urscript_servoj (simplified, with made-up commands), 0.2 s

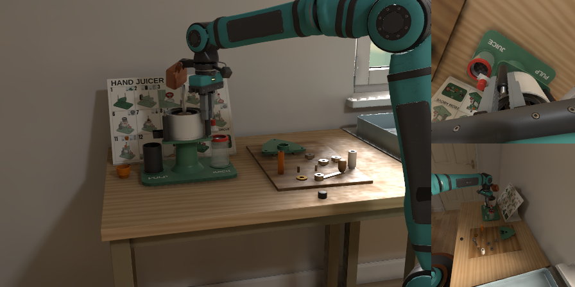R joints -34 8 91 0 80 -6, 628 380 191, 0 0 -100, -65 76 0, 16. Camera -672 712 505, 92 -25 -29, -27 -96 -3
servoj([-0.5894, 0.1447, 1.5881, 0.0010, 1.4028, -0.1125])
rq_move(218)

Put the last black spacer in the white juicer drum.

servoj([-0.5894, 0.1473, 1.6021, 0.0010, 1.3880, -0.1125])
rq_move(232)
